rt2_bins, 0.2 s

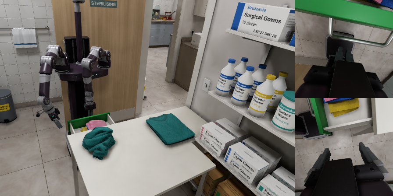R 460 -313 841, -1 35 -94, 100 0 -1, 94. L 276 -20 718, 5 1 -100, 0 -100 -1, 12. Base. Camera 1825 -456 1815, -73 49 -48, 51 86 10

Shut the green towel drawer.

0 128 128 128 128 128 128 0 136 127 128 129 125 128 223 128 128 128
